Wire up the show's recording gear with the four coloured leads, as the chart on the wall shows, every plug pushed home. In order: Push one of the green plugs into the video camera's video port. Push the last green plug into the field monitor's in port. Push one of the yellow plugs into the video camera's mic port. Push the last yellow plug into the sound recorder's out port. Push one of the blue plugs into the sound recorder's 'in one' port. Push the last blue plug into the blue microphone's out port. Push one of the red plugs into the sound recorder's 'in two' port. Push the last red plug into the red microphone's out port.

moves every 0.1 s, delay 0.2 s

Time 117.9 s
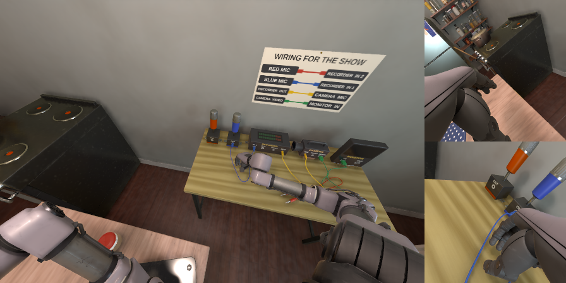C549 R540679357493600498470500596026t515527624i522568626m505567625r489540566l473538559e618627287 L389618268496600509592507461096t515512623i526395624m505394625r484394622l460398603e462630230 E454549

B494498500
B485494500
R502500500 B474489500
B464484500
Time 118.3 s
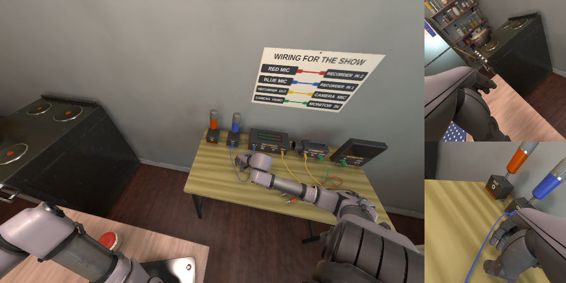C549 R541679357493600498470500596026t515527624i522568626m505567625r489540566l473538559e620627286 L391618267496600509592507461096t515512623i526395624m505394625r484394622l460398603e464630229 E454549

B455481499
B447478499
B440476499
B438474500
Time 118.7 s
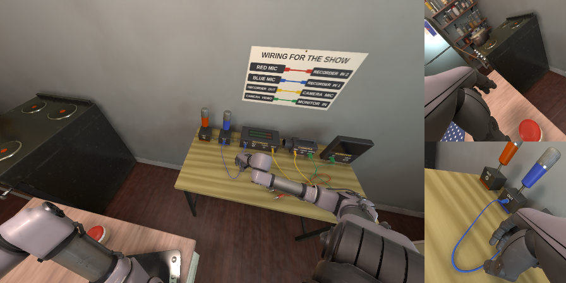C548 R546674356493600498471500596026t515527624i522568626m505567625r489540566l473538559e624623285 L395613267496600509592507461096t515512623i526395624m505394625r484394622l460398603e467626229 E454549

B437474500
B435473500
B439474499
B443476499
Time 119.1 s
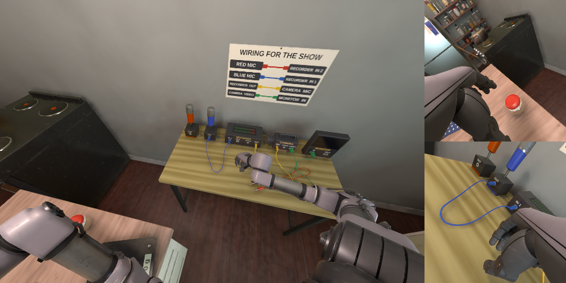C549 R541680354493600498471500596026t515527624i522568626m505567625r489540566l473538559e615628285 L389619265496600509592507461096t515512623i526395624m505394625r484394622l460398603e458631228 E454549

B449479500
B457483500
B467486500
B478490500
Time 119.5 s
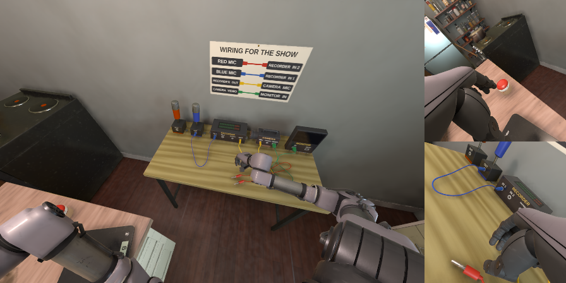C549 R547679357493600498471500596026t515527624i522568626m505567625r489540566l473538559e624627286 L395618269496600509592507460096t515512623i526395624m505394625r484394622l460398603e467630230 E454549

B488495500
hold
hold
hold
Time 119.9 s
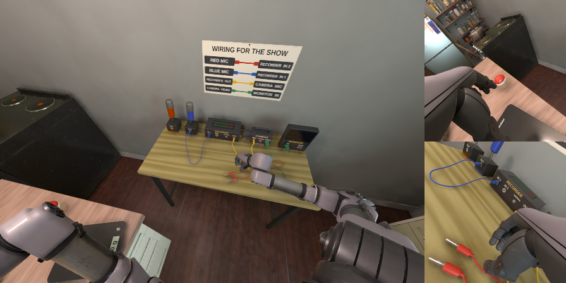C549 R539678357493600498472500596026t515527624i522568626m505567625r489540566l473538559e616626285 L387617269496600509591507460096t515512623i526395624m505394625r484394622l460398603e459629230 E454549

hold
hold
hold
R496503499
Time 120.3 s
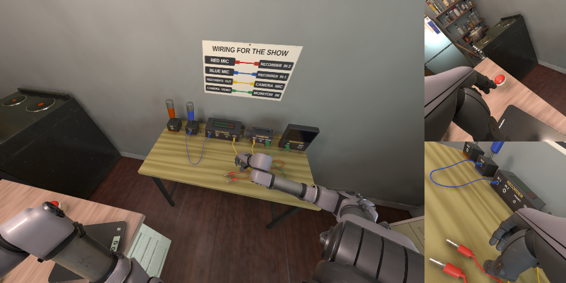C550 R539679356493600498469500595026t515527624i522568626m505567625r489540566l473538559e619627287 L390618263496600509593507463096t515512623i526395624m505394625r484394622l460398603e463630227 E454549

R490507498
R483513496
R479517496
R483519496
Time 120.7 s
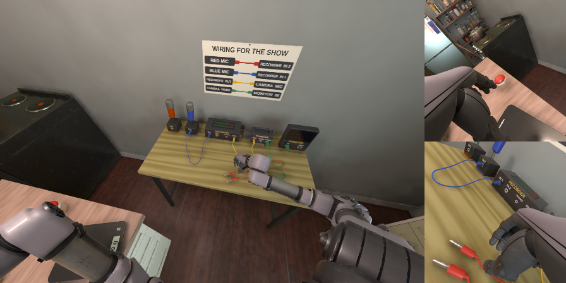C550 R536681355493600497469500595026t515527624i522568626m505567625r489540566l473538559e612636282 L390618263496600509593507463096t515512623i526395624m505394625r484394622l460398603e463630227 E454549

R490519497
R497518499
R499516500
R500511500500501500500
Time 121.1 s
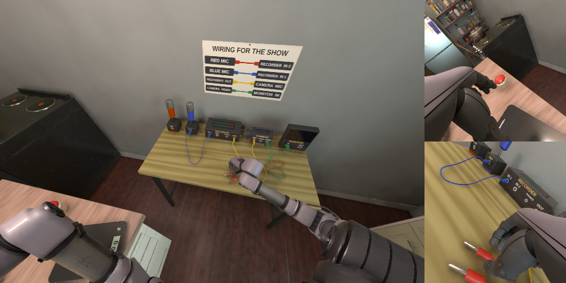C550 R531689354493600497469500595026t515527624i522568626m505567625r489540566l473538559e602645275 L390618263496600509593507463096t515512623i526395624m505394625r484394622l460398603e463630227 E454549

R500506500
Rm500501500
Rm500501501
Rm500502501
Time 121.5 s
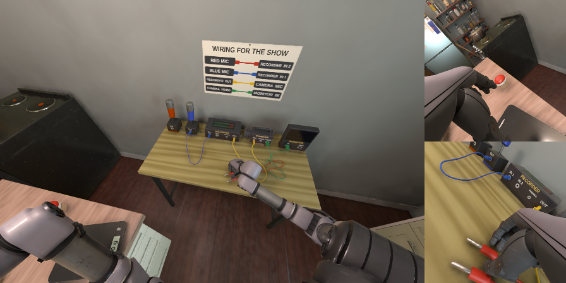C550 R531692354493600498470500595025t515526624i522568626m505566625r489540566l473538559e600647273 L390618264496600509593507463096t515512623i526395624m505394625r484394622l460398603e463630227 E454549

hold
Rt500502500i500497500m500500501
Rt500505500i499494500m500497501
R501503500500500500500m500496501
R501503499t500505500i499494500m500496501
Rt500505500i499494500m500495500
Rt500505500i499494500m500495500
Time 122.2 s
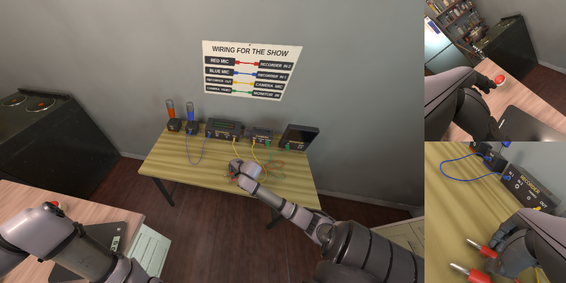C550 R531692354493600499469499595016t515531625i522561626m505563625r489540566l473538559e600647273 L390618264496600509593507463096t515512623i526395624m505394625r484394622l460398603e463630227 E454549

Rt500500499i500498499m500495500
Rt500502499i500497499m500499500
Rt501513496i499492497m500496498r500500499l500500499
Rt502524492i499487496m500492496r500500497l500500497
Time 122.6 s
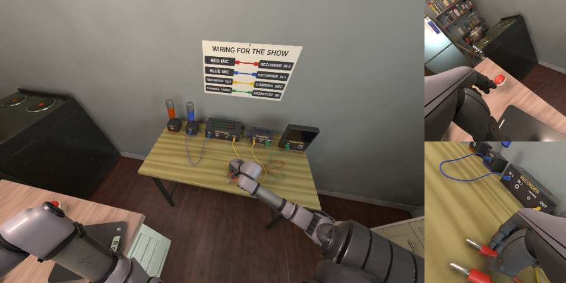C549 R530691356493600499473499596012t515532624i521559626m505559625r489540566l473538559e597646272 L387617269496600509591507460096t515512623i526395624m505394625r484394622l460398603e459630230 E454549

Rt504530488i499483494m500488495
R501500499m500488494r500500497l500500498
R501495499499501500500i499483493r500500497l500500498
R500484501498503501500l500500498
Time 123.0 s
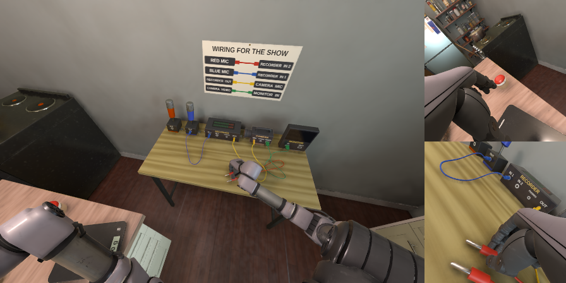C550 R531692354493600498470500595008t514535624i521558626m505558625r489540563l473538556e600647273 L390618264496600509593507463096t515512623i526395624m505394625r484394622l460398603e463630227 E454549

R498473505497507502500t503520493i499486495m500493497r500500497l500500498
R497466509496511504500i499487495l500501498
R496468510494514505500r500501497l500501498
R496477510493517506500l500501498
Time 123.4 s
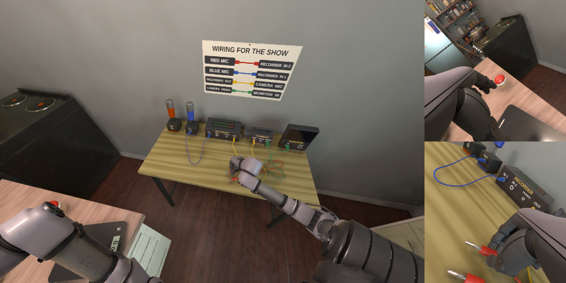C550 R530684355491599496476502597008t514535624i521558626m505558625r489540560l473538554e601645277 L390618264496600509593507463096t515512623i526395624m505394625r484394622l460398603e463630227 E454549

R495486511493518507500
R495494510493518506500t504520492r500501498l500501499
R495497511493517506500
R494498511493517506500
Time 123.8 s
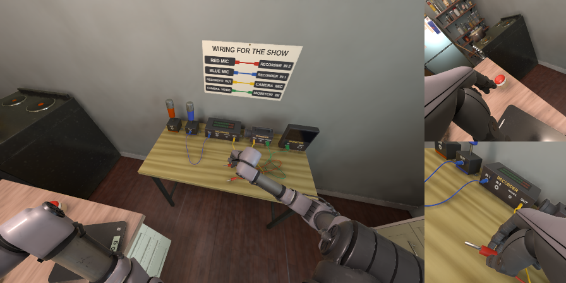C550 R528676360479597489502512599008t514535624i521558626m505558625r488542557l472539552e598643286 L390618263496600509593507463096t515512623i526395624m505394625r484394622l460398603e463630227 E454549

R495498511493518506500
R495497511493518507500
R495498511493518507500
R496498511493518506500
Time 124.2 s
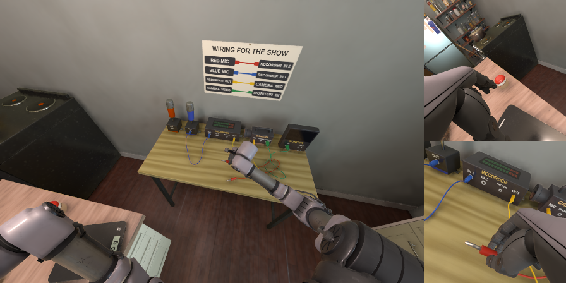C550 R525675364467593486525523594008t514535624i521558626m505558625r488542556l472540551e591643289 L390618263496600509593507463096t515512623i526395624m505394625r484394622l460398603e463630227 E454549

R495498510493518506500
R495498510494517506500
R495498509494515506500
R496499507495512504500
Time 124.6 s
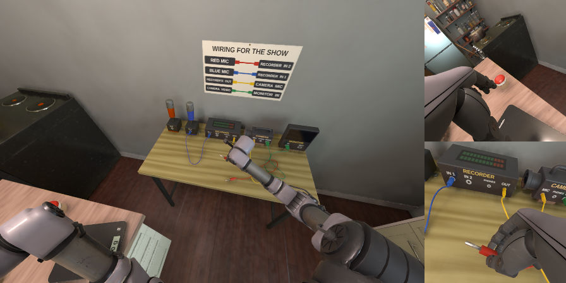C550 R522674368455588487545535582008t514535624i521558626m505558625r488542556l472540551e586643293 L390618263496600509593507463096t515512623i526395624m505394625r484394622l460398603e463630227 E454549

R498499505497508502500
R499500502499504501500
R500500500
hold
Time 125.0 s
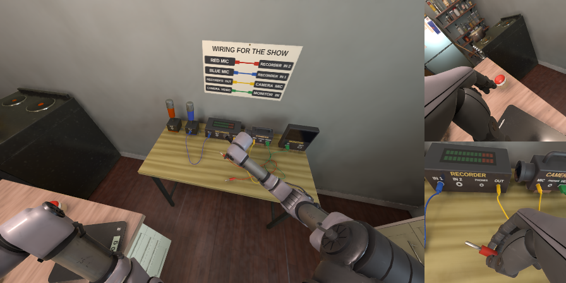C550 R521673370450586488553541574008t514535624i521558626m505558625r488542556l472540551e583643295 L390618263496600509593507463096t515512623i526395624m505394625r484394622l460398603e463630227 E454549

hold
Rt505520493r500501500l500501499 B501500500
B510497500
B523492501
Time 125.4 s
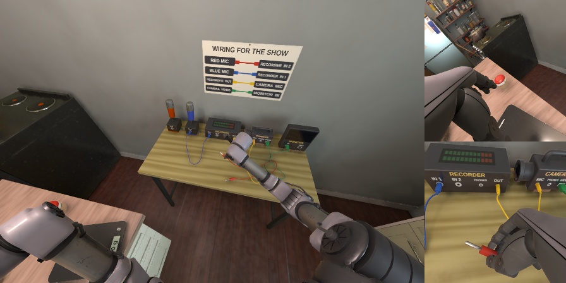C550 R521673370450586488553541574008t514535624i521558626m505558625r488542556l472540551e583643295 L390618263496600509593507463096t515512623i526395624m505394625r484394622l460398603e463630227 E454549

B535487502
B538486502
R500500500499500500500 B532489502
R501501499 B517494501
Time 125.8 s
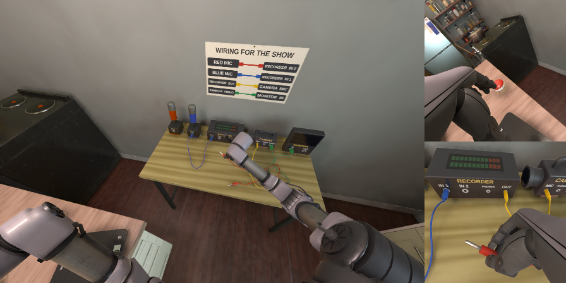C548 R521669379449586490555541573008t515534624i521558626m505558625r488543556l472541550e581639302 L388614275496599509592507461096t515512623i526395624m505394625r484394622l460398603e460627236 E454549

hold
hold
hold
hold
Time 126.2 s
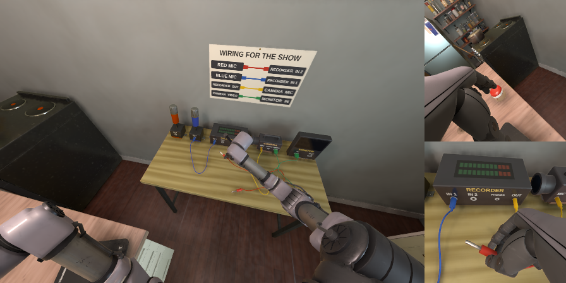C549 R520672372450586488555542572008t515534624i521558626m505558625r488543556l472541550e580641296 L387616268497600509592507461096t515512623i526395624m505394625r484394622l460398603e459628230 E454549

hold
hold
R499500501499502501500
R498500503498506502500
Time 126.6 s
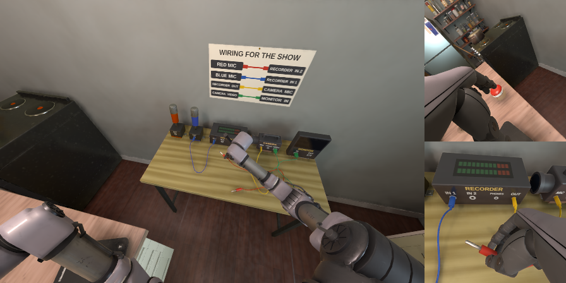C549 R519671373449586489555542573008t515534624i521558626m505558625r488543556l472541550e580641297 L387616268496600509592507461096t515512623i526395624m505394625r484394622l460398603e459628231 E454549

R497500506496510504500
R496501508495514505500
R496501510494516506500
R495501509493517506500
